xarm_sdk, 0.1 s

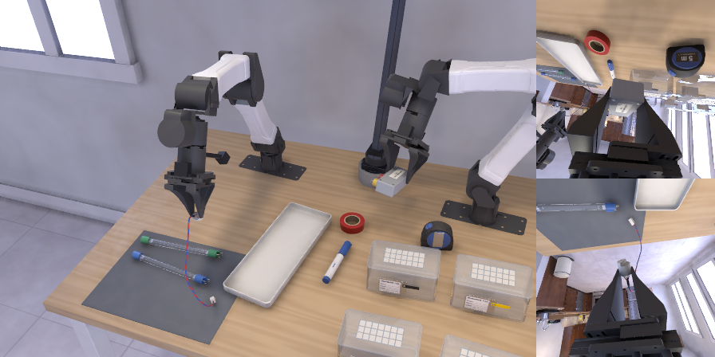R 517 -225 208, 51 11 -85, -20 98 0, 18. L 159 107 144, 64 -14 -75, 16 99 -4, 44. Camera 1206 380 947, -69 -42 -60, -46 88 -8
right.set_servo_cartesian([517.0, -224.7, 207.6, 179.8, 31.7, -168.6])
right.set_gripper_position(201)
left.set_servo_cartesian([158.6, 107.1, 144.1, -176.6, 41.0, 173.2])
left.set_gripper_position(493)

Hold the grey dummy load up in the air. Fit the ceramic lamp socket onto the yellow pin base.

right.set_servo_cartesian([496.1, -221.2, 208.8, 169.4, 28.7, -184.9])
right.set_gripper_position(88)
left.set_servo_cartesian([187.1, 91.8, 151.8, -178.2, 44.4, 175.9])
left.set_gripper_position(380)
